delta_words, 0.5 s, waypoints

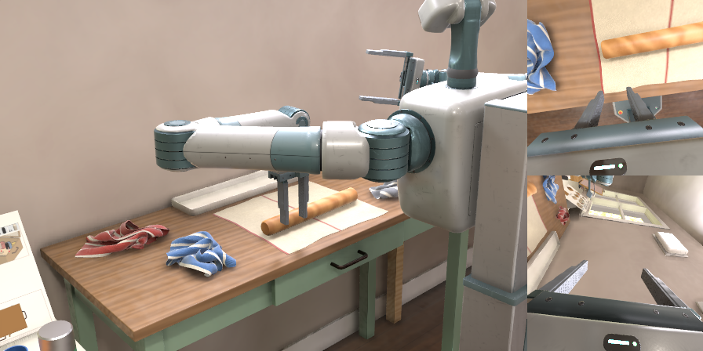R 297 379 1875, -98 -15 -15, 15 -99 5, 128. L 52 672 1515, -1 100 0, 78 1 63, 54. Base. Camera 1622, -1 34 94, 100 4 0

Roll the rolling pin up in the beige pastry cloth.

R left 72 down 55 away 18 tipnear 70 cw 1 tipright 10 L right 0 B501500500
